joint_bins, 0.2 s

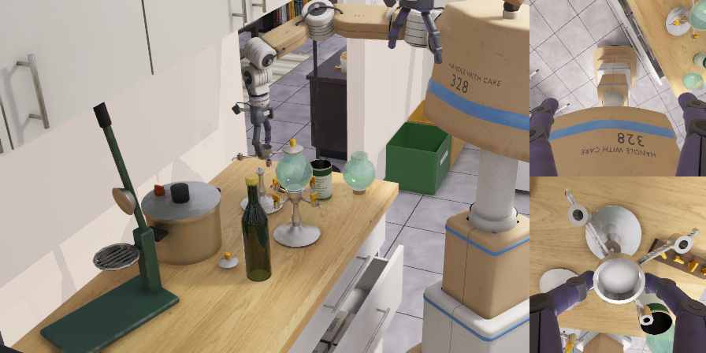R joints 99 58 -127 61 -67 18 -123, 381 -575 197, -1 1 -100, -78 -62 0, 46, tips 0 -30 145, 0 32 146. L joints 165 -18 -130 68 -5 89 -43, 282 -43 606, 0 0 -100, 0 -100 0, 126, tips 0 75 146, 0 -74 147. Torso joints 757. Base. Camera 1338 1062 1082, -45 -77 -46, -85 53 -6

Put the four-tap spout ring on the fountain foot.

117 107 121 93 133 148 112 63 128 128 128 128 128 128 129 128 129 128 128 128 128 255 128 128 128 128 128 128 128 128 128 128
